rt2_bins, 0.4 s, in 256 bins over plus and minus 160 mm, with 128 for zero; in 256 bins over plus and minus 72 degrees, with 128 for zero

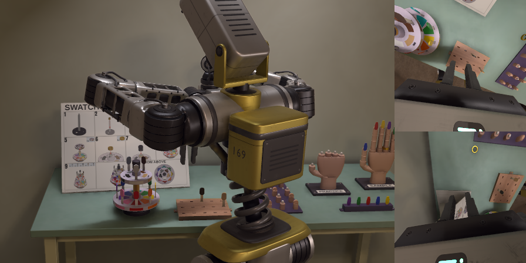R 500 -260 232, 0 0 -100, -98 20 0, 24. L 341 -57 174, 13 -3 -99, -28 -96 0, 24. Base. Camera -931 851 774, 76 -57 -31, -59 -81 3

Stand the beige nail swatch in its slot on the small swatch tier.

0 128 128 128 128 128 128 200 83 74 96 127 125 110 200 128 128 128
